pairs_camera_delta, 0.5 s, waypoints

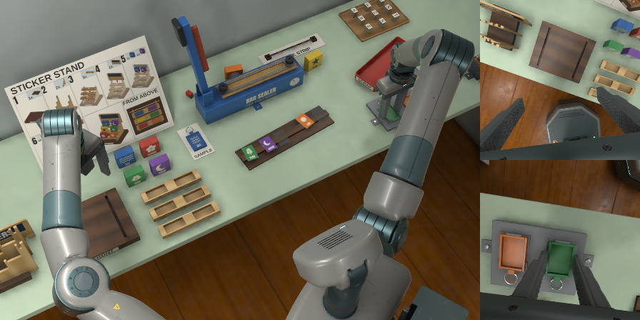R 467 -151 2098, 1 55 83, -88 40 -26, 43. L -367 73 1608, 1 56 83, 55 -70 46, 128. Base. Camera 1692, -1 -55 -83

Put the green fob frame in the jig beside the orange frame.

R: position x=+0 y=-2 z=-3 rotation rx=-0.1 ry=-0.2 rz=-0.4 grip=+15 | L: position x=+0 y=+0 z=+0 | base forward=+0 left=+0 turn_left=+0.0
